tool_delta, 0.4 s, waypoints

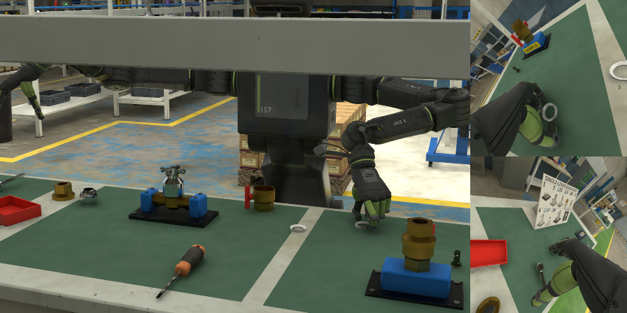R -576 308 1652, 0 100 0, -98 0 -22, 96, tips 15 -12 123, 21 106 124, 4 106 125, -13 107 122, -28 104 102. L 306 529 1418, 0 100 0, -21 0 98, 30, tips 16 -16 107, 16 -78 107, 6 -43 75, -10 -40 66, -22 -39 60. Base. Camera 1410, 0 24 97, 100 0 0

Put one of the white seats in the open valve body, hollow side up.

R500500500t500500500i500500500 L500500506t500500500i500500500m500500500r500500500l500500500 B500500500
